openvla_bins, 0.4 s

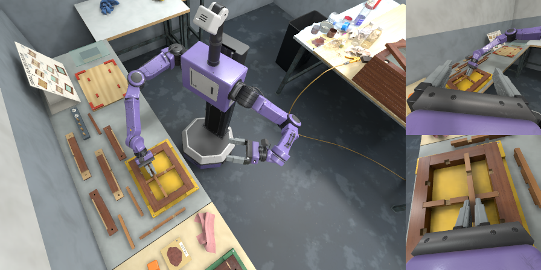R -283 214 1158, 37 86 37, -83 48 -29, 13. L 121 63 911, -99 -13 11, 17 -69 71, 94. Base. Camera 1179, 3 -46 -89

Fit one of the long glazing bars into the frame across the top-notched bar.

135 125 130 129 127 127 0 128 128 128 128 128 128 255 128 128 128
